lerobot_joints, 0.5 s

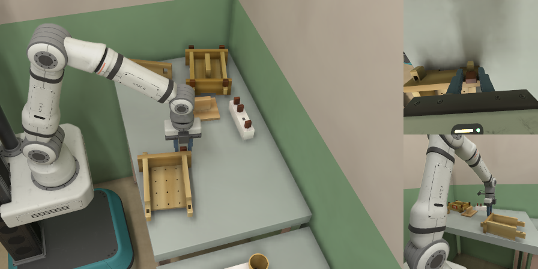R joints 19 12 111 0 57 83, 484 -149 73, 0 0 -100, 98 -20 0, 31. Torso joints 292. Base. Camera 250 -961 1152, 22 60 -77, 95 -31 3
{"j1.pos": 19.2, "j2.pos": 11.7, "j3.pos": 111.4, "j4.pos": -0.2, "j5.pos": 56.6, "j6.pos": 82.6, "grip.pos": 28, "t1.pos": 292.0, "forward.pos": 0.0, "left.pos": 0.0, "turn_left.pos": 0.0}

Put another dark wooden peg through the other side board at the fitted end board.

{"j1.pos": 18.1, "j2.pos": 11.7, "j3.pos": 105.6, "j4.pos": -0.2, "j5.pos": 62.5, "j6.pos": 83.4, "grip.pos": 40, "t1.pos": 292.2, "forward.pos": 0.0, "left.pos": 0.0, "turn_left.pos": 0.0}
